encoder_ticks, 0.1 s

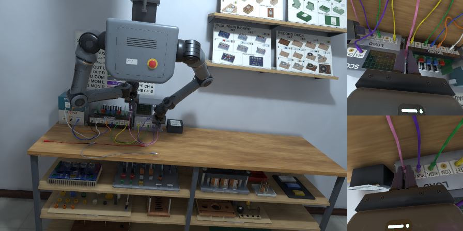R joints 59 31 -121 93 -8 -56 124, 464 -148 857, 61 -2 -79, 3 100 0, 10. L joints 11 20 -57 113 25 -88 33, 411 49 994, 42 -1 -91, 3 100 0, 10. Torso joints 605. Base. Camera -1288 -31 1549, 94 -12 -32, -9 -99 11
2722,2398,667,3101,1958,1406,3463,10,2178,2280,1395,3338,2331,1043,2425,10,605,0,0,2048

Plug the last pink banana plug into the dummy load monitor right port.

2728,2394,670,3085,1967,1415,3455,0,2178,2277,1399,3335,2330,1043,2422,0,605,0,0,2048
